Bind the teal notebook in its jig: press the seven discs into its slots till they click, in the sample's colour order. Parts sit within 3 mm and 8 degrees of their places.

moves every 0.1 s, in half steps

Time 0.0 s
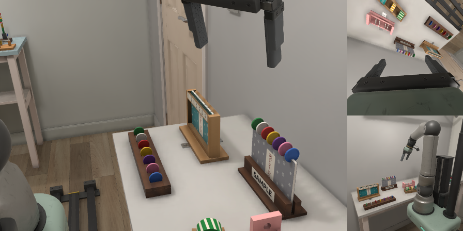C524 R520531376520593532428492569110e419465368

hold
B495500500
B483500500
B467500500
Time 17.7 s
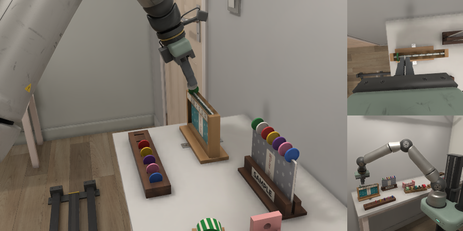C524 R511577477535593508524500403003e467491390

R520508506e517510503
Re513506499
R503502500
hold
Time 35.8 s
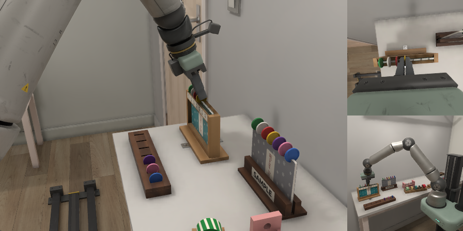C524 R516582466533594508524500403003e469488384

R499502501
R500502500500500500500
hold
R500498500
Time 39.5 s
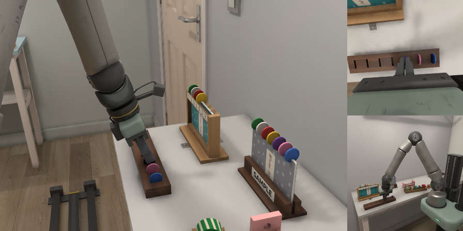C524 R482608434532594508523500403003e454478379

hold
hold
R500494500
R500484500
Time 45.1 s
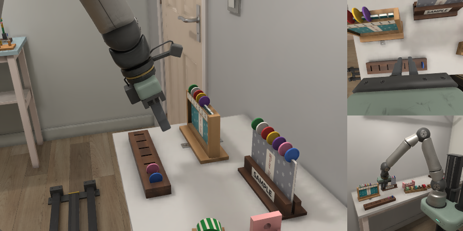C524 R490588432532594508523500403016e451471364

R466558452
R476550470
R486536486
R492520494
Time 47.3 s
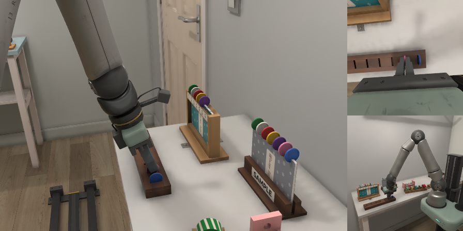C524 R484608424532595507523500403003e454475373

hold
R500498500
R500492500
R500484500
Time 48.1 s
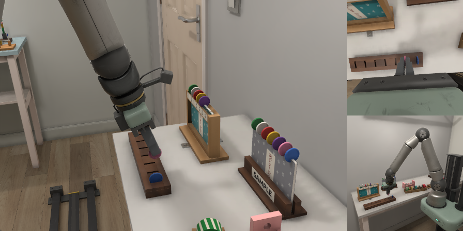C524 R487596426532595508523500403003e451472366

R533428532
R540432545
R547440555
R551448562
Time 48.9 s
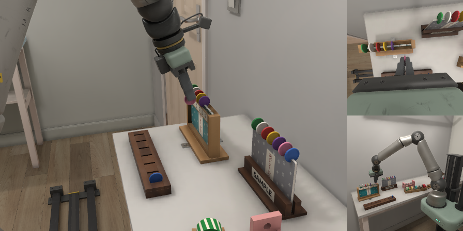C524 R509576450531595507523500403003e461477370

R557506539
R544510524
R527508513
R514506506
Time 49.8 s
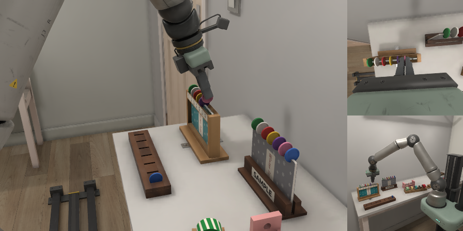C524 R518578455531595507523500403003e468482376

R500510500
R500518500
R500520500
R499518499
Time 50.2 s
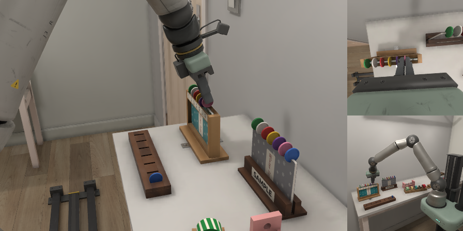C524 R518581455531595507523500403003e469483377

R499516499
R499516499
R499516499
R497520500
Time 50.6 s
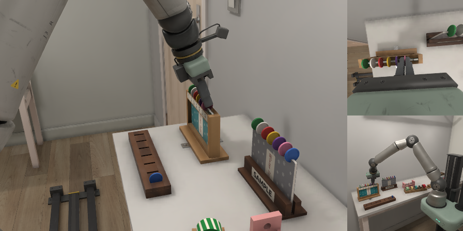C524 R518583455532594508523500403003e469484378

R499522499
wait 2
R500512500
R500502500
R500496500500500503500
R499494499
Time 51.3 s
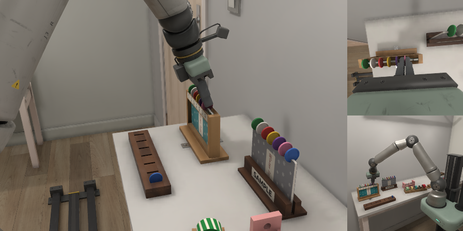C524 R518583455531595508523500403003e469484377

R499498499e507502496
R497502500499500501513
R500504500
R500502500
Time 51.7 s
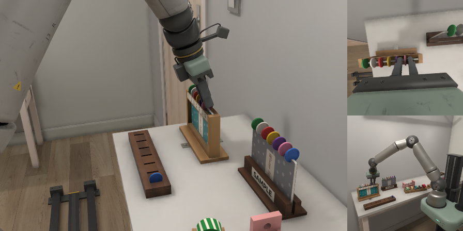C524 R518583455531595507523500403016e470484377

hold
R500498500
R496494499
R489488497501500499500
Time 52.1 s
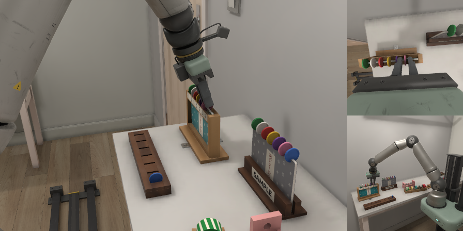C524 R518582455530595507523500403016e470484377

R477478494
R469470489
R453478468
R441494444
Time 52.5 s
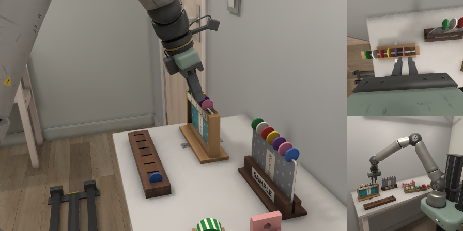C524 R511577451531595508523500403016e463479372

R438510424
R443526412
R449536410
R452544412499500501500
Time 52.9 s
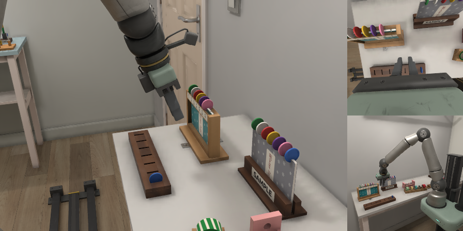C524 R498582433531595508523501403016e452471362

R455554418
R457560427
R465558445
R473552465e511504511
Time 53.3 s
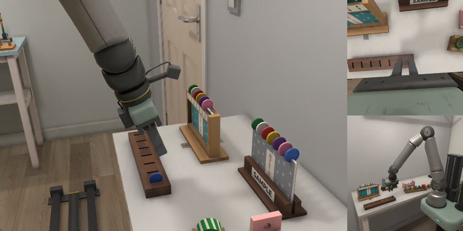C524 R489594417531595508523500403016e447469359

R484538482
R494522494
R497510500
hold
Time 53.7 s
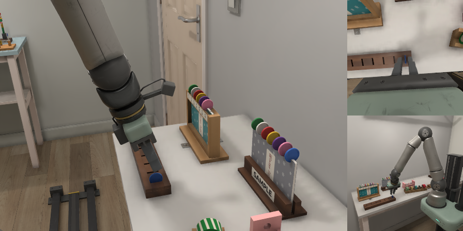C524 R487600415531595508523500403016e450470362

hold
R500500500
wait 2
R500510500
R500520500
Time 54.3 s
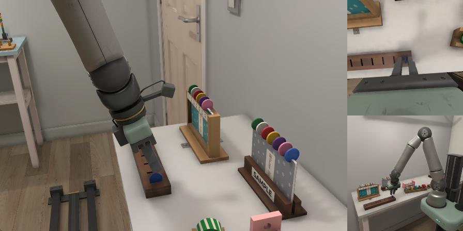C524 R486602415531595508523500403016e450471362

R500526500
R500528500
R501524499
R500516500
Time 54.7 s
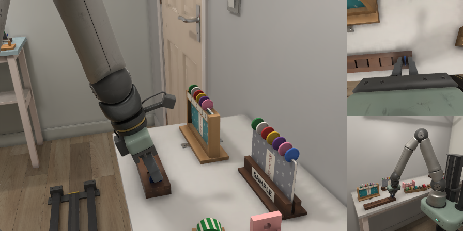C524 R487607415531595507523500403016e453473367

R500508500
hold
hold
R500500500500500500484
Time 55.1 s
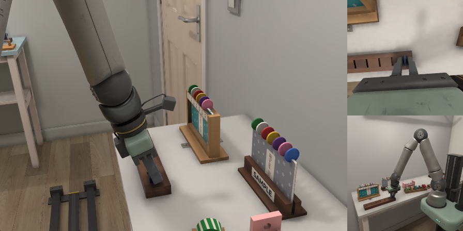C524 R486608415531595507523500403016e453473368

hold
hold
hold
R500498500
R500492500
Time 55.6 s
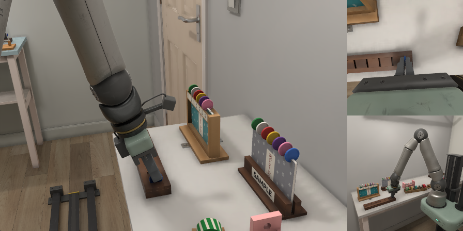C524 R486607415531595507523500403003e453473368

R500484500
R503472500
R508456503
R516440510
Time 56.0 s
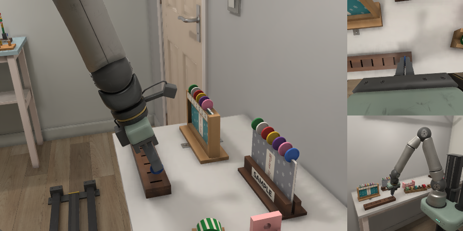C524 R488600415531595508523500403003e450471363

R524430521
R533428538
R538432552
R543440562
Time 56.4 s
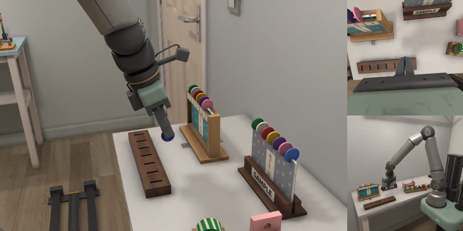C524 R495584425531595507523500403003e448469358

R547450569
R552460572e545520528
R557470573
R562484568
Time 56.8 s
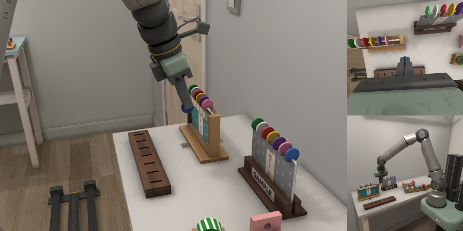C524 R507576440530595507523500403003e457473364

R562496562
R557504545
R544510527
R528510514
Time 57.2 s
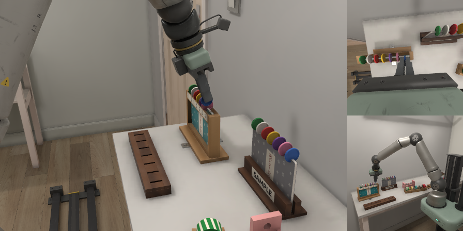C524 R518577449530595507523500403003e466479371

R517506506
R507502501
hold
hold
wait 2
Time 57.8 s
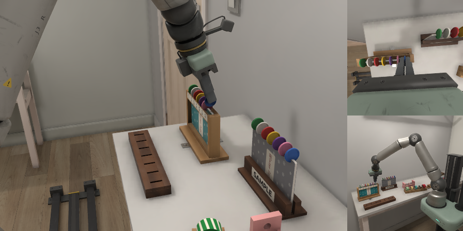C524 R520578449531595507523500403003e467480372

R500508500
R500518500
R500520500
R500518500
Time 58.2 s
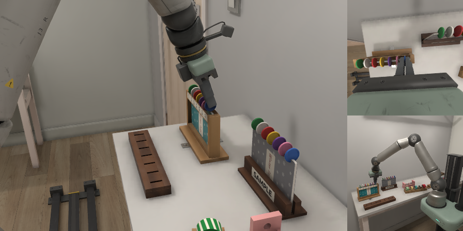C524 R520581449531595507523500403003e468481373

R500516500
R500514500
R497516500
R497520500
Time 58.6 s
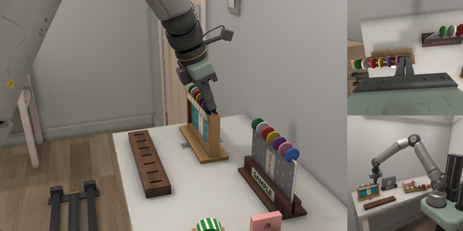C524 R520583449531595508523500403003e468482374

R497522500
Re513508501
hold
hold
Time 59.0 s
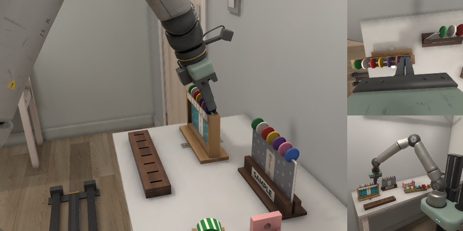C524 R520583449531595508523500403003e469482374

R499510499
R500502500
R500496500500500503500
R497494500500500503500
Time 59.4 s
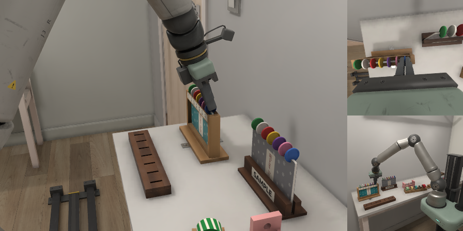C524 R520583449530595508523500403003e469482373

R497498500
R497502500499500501513
hold
hold
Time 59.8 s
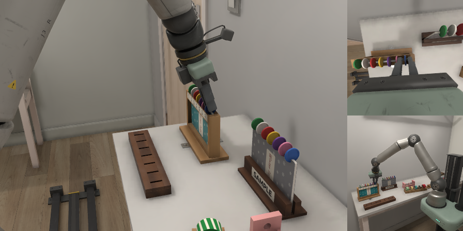C524 R519583449530595507523500403016e469482374

hold
hold
R497496500
R490488499501500499500
R477476494
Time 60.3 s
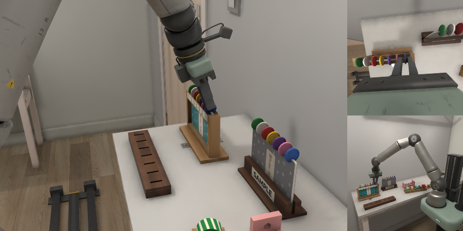C524 R518581449530595508523500403016e468481373

R467466490500500500540
R455452489500500500540
R445442487500500500540
R446442489500500500517
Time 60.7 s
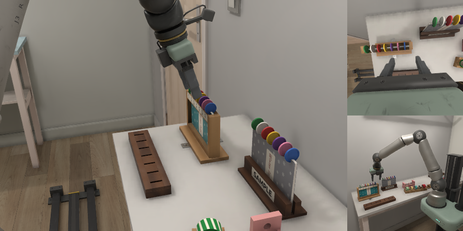C524 R507570447531595508523501403066e460475367

R458454489
R472470494
R484484496
R494494500
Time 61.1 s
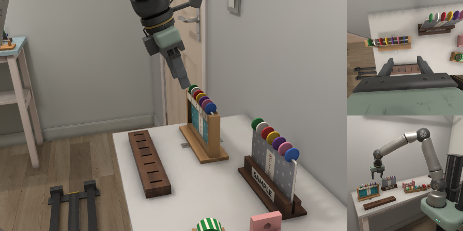C524 R502564445530595508523500403066e454472363

hold
hold
hold
hold
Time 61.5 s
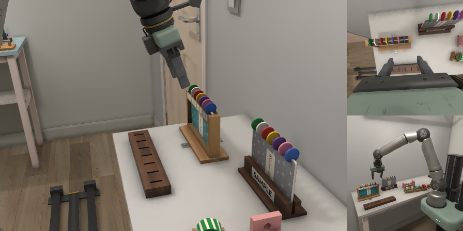C524 R502564445530595508523500403066e454472364

hold
hold
hold
hold
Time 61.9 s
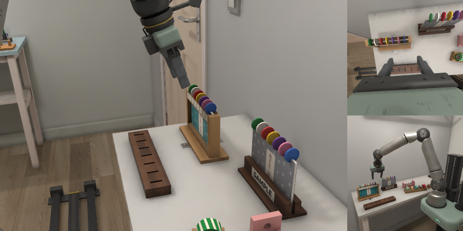C524 R502564445530595508523500403066e454472364

done
